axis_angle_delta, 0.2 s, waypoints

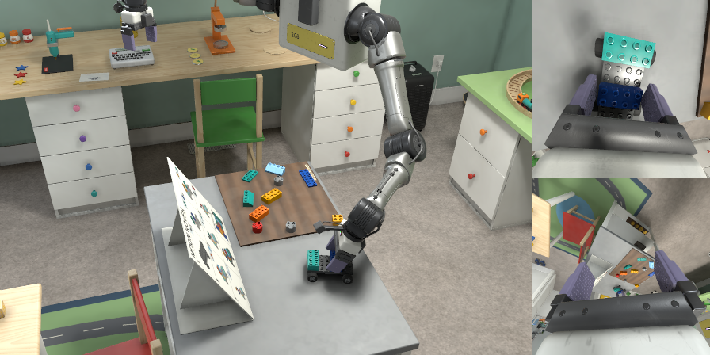R 526 -347 438, 6 10 -99, -97 -22 -8, 94. L 533 496 56, 27 -31 -91, -75 -66 0, 70. Base. Camera 1530 1174 1206, -58 -55 -59, -69 72 1

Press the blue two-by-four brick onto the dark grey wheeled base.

right position: 0.0 0.0 0.0
left position: 0.0 0.0 0.0; gripper: 7.7
base: 0.0 0.0 0.0
